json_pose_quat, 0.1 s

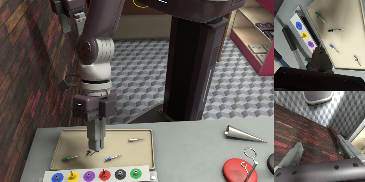R 413 -38 196, 0 0 -100, 0 100 0, 94. L 546 274 79, 31 34 -89, -91 -17 -39, 4. Camera 698 606 542, -49 -59 -65, -77 64 0
{"right": {"position": [0.413, -0.038, 0.196], "rotation": [0.001, 0.000, -1.000, 0.001], "gripper": 0.094}, "left": {"position": [0.546, 0.274, 0.079], "rotation": [0.236, -0.764, 0.600, -0.020], "gripper": 0.004}}

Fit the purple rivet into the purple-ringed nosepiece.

{"right": {"rotation": [0.000, 0.000, -1.000, 0.000]}, "left": {"position": [0.563, 0.283, 0.086], "rotation": [0.286, -0.694, 0.656, 0.078]}}
